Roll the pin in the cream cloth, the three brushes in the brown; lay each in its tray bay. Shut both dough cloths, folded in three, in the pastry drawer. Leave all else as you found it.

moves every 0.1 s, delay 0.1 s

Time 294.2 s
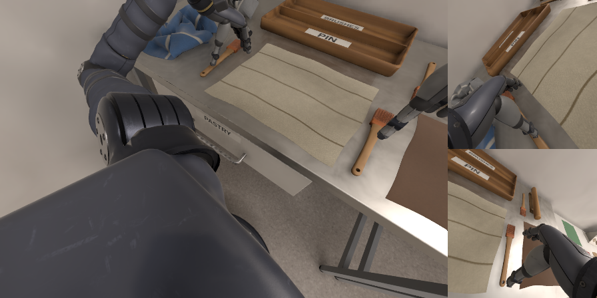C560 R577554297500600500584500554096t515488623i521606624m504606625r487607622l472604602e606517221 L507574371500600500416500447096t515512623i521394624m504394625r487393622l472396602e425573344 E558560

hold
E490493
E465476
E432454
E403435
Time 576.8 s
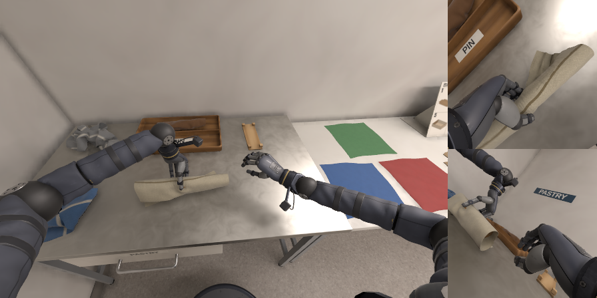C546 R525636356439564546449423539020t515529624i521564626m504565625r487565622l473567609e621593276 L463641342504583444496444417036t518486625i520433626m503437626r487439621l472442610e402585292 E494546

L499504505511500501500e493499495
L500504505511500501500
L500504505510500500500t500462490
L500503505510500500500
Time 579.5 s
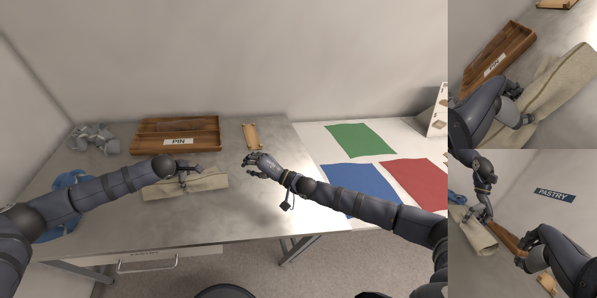C546 R525636356439564546449423539020t515529624i521564626m504565625r487565622l473567609e621593276 L462650351500600492497492400035t519486625i523435627m505438627r487439621l472443609e396591283 E494546

Lt497498500i499487499m499483499r500482501l500480501
Lt497505500i499484499m500479499r500478500l500475499
Lt498509499i500484498m500482498r500483500l501481499
Li500490499m500491499l501489498
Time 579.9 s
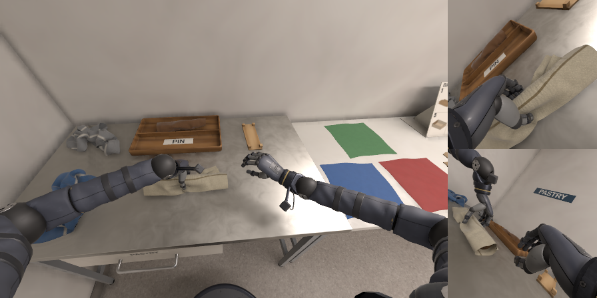C546 R525636356439564546449423539020t515529624i521564626m504565625r487565622l473567609e621593276 L462650351500600492497492400051t516486625i521421626m504420626r487420622l472420610e396591283 E494546

Lt500503500i500497500m500498500
hold
Lt500499500
Lt500499500i500501500m500501500
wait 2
L500491500
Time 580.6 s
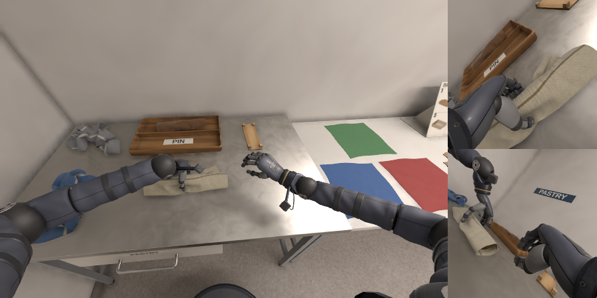C546 R525636356439564546449423539020t515529624i521564626m504565625r487565622l473567609e621593276 L462650351500600492497492400060t515491624i521416626m504415625r487415622l472413609e396591284 E494546

L500481500
L500473500499500500500e496486506
L498468500e494482506
R500500500 L490467502497500500500
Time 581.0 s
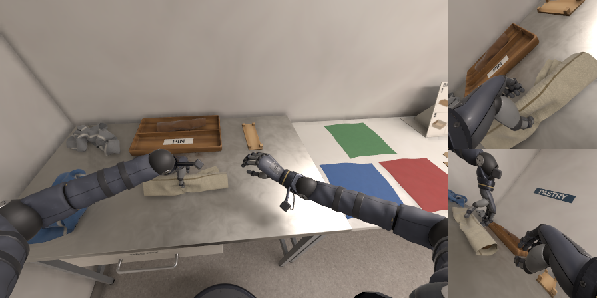C546 R525636356439564546449423539020t515529624i521564626m504565625r487565622l473567609e621593276 L462643351500600492497492400060t515491624i521416626m504415625r487415622l472413609e395588285 E494546

L482470504496500500500
L473474506495500500500
L466478507495500500500
L464485508495500500500
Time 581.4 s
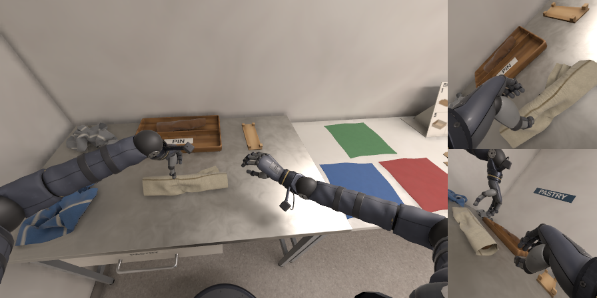C546 R525636356439564546449423539020t515529624i521564626m504565625r487565622l473567609e621593276 L455630353500599486497486401060t515491624i521416626m504415625r487415622l472413609e390580285 E494546

L465490507496499500500
L466493507496499501500
L465495508496499501500
L464497508497498500500
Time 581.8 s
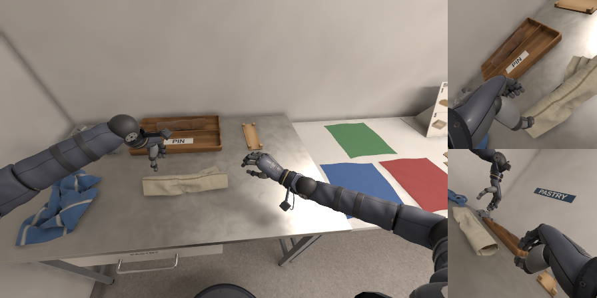C546 R525636356439564546449423539020t515529624i521564626m504565625r487565622l473567609e621593276 L439624356500598480498480402060t515491624i521416626m504415625r487415622l472413609e385575281 E494546

L463498508497498500500
L469499507497499500500e495492497
L478499505
L489499502
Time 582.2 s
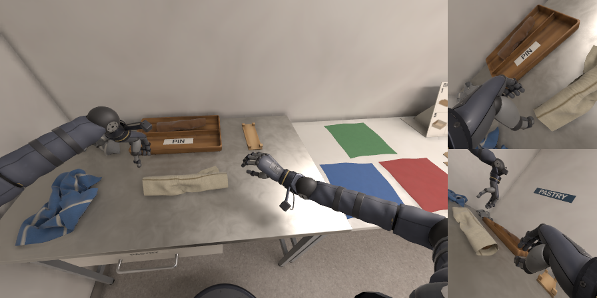C546 R525636356439564546449423539020t515529624i521564626m504565625r487565622l473567609e621593276 L424623359500597475500475403060t515491624i521416626m504415625r487415622l472413609e382572279 E494546

L497500501
L500500500
hold
Ri500501500
Rt514505500i501513501m500505502r500501500
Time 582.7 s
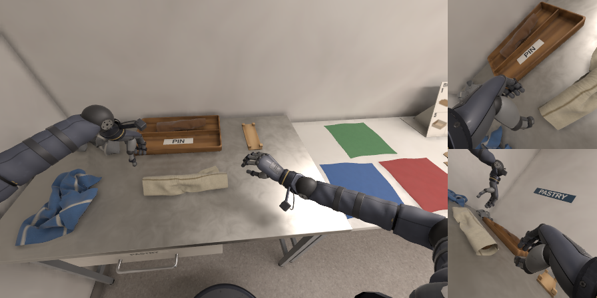C546 R525636356439564546449423539020t515529624i521564626m504565625r487565622l473567609e621593276 L421623360500597475500475403060t515491624i521416626m504415625r487415622l472413609e381572278 E494546

Rt538522492i502539497m499529505r499512503l498505500
Rt548541477i504558487m499561497r498535502l495516499
Rt536554462i505562473m500571482r496562489l490538490
Rt504556456i503538478m501553476r496565473l489543483
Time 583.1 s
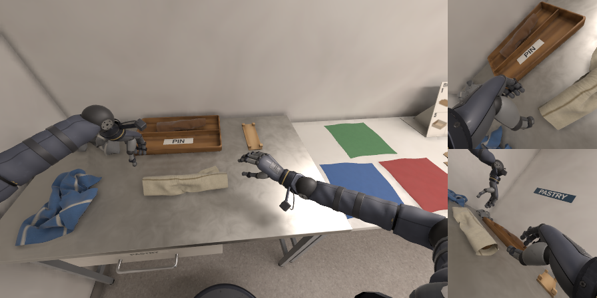C546 R525636356439564546449423539035t552548617i523601623m503595631r486579625l470573609e621593276 L421623360500597475500475403060t515491624i521416626m504415625r487415622l472413609e381572278 E494546

Rt489537470m501526482l493533482
Rt487517488i500505494m501510491r499517485l498516488
Rt493504499i501505495m500507493r500505495l500508493
Rt497501500r500502498l500506494
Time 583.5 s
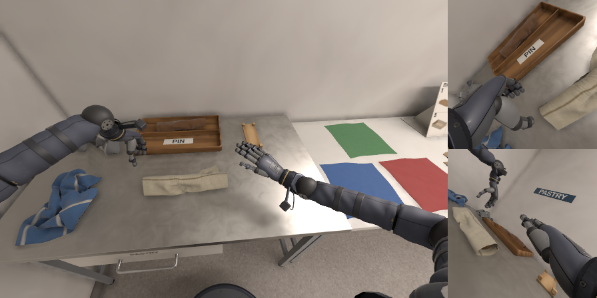C546 R525636356439564546449423539026t558603575i526640601m504649607r482643599l460617591e621593276 L421623360500597475500475403060t515491624i521416626m504415625r487415622l472413609e381572278 E494546

Lt516494501i501490499m500496501r500499500
Rl500502497 Lt543470494i502472493m500484501r500489500l499497499
Lt554446478i504452480m500460496r498468496l496488496
Lt537429460i504455475m501446484r496451483l491474487
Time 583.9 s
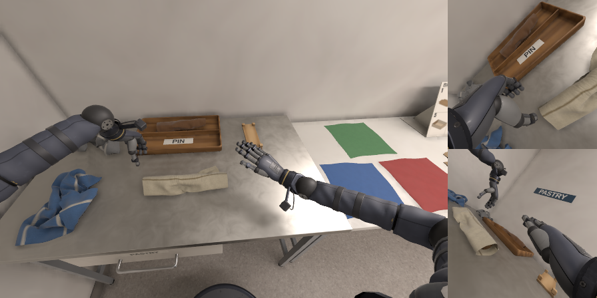C546 R525636356439564546449423539030t555604575i527644597m504653602r482645597l461622587e621593276 L421623360500597475500475403061t534483625i522404624m504410627r487412622l472413609e381572278 E494546

Rl499502498 Lt501432455i503474483m501455481r496459481l490470480
Li502490492m501476485r497473481
Rl499502497 Lt487482487i501494494m500490491
Rl500502498 Lt490494498m500493493r499494494l498496495
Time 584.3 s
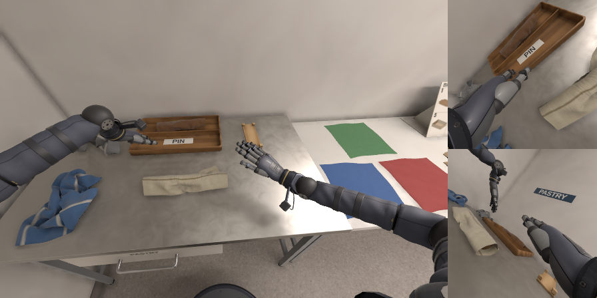C546 R525636356439564546449423539030t555604575i527644597m504653602r482645597l460623586e621593276 L421623360500597475500475403031t566403577i526361601m505353609r483361604l462382591e381572278 E494546

Rl500500499
Rl500499501e498506495
Rl500499501e497512491 Lm500499498
Re496514490 Lt499499499m500498498
